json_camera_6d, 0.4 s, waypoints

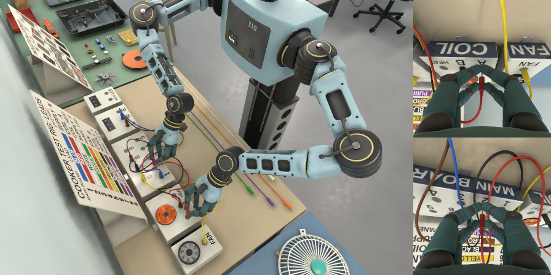R -169 70 971, -39 81 44, 75 56 -37, 0, tips 18 -6 131, 19 6 131, -19 11 132, -19 -11 132. L -39 223 863, -49 73 48, 56 68 -47, 0, tips 19 4 131, 19 -8 131, -19 -12 131, -19 11 131. Base. Camera 912, 4 -60 -80
{"right": {"position": [-0.169, 0.070, 0.971], "rotation": [0.541, -0.185, 0.821, 0.746, 0.557, -0.365], "gripper": 0.000, "thumb": [0.018, -0.006, 0.131], "index": [0.019, 0.006, 0.131], "middle": [-0.019, 0.011, 0.132], "ring": [-0.019, -0.011, 0.132]}, "left": {"position": [-0.039, 0.223, 0.863], "rotation": [0.667, -0.042, 0.743, 0.564, 0.681, -0.467], "gripper": 0.000, "thumb": [0.019, 0.004, 0.131], "index": [0.019, -0.008, 0.131], "middle": [-0.019, -0.012, 0.131], "ring": [-0.019, 0.011, 0.131]}, "base": [0.000, 0.000, 0.000]}

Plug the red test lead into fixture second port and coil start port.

{"right": {"position": [-0.169, 0.073, 0.975], "rotation": [0.545, -0.188, 0.817, 0.743, 0.559, -0.367], "gripper": 0.000, "thumb": [0.018, -0.003, 0.129], "index": [0.019, 0.000, 0.128], "middle": [-0.019, 0.002, 0.128], "ring": [-0.019, -0.002, 0.128]}, "left": {"position": [-0.039, 0.226, 0.867], "rotation": [0.664, -0.041, 0.747, 0.563, 0.684, -0.463], "gripper": 0.000, "thumb": [0.019, 0.000, 0.129], "index": [0.019, -0.002, 0.129], "middle": [-0.019, -0.005, 0.129], "ring": [-0.019, 0.004, 0.128]}, "base": [0.000, 0.000, 0.000]}
